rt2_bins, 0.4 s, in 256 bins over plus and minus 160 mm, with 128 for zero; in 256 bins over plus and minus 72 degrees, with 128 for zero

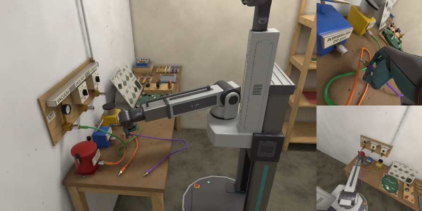R 625 115 66, 1 1 -100, 17 -99 -1, 0, tips 19 36 104, 19 59 104, 7 33 70, -8 29 64, -17 31 57. Base. Camera 216 1264 925, 16 -86 -48, -99 -15 -6

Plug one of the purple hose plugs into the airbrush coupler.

0 147 126 106 128 128 117 255 128 128 128 128 128 128 128 128 128 128 128 128 128 128 128 128 128 128
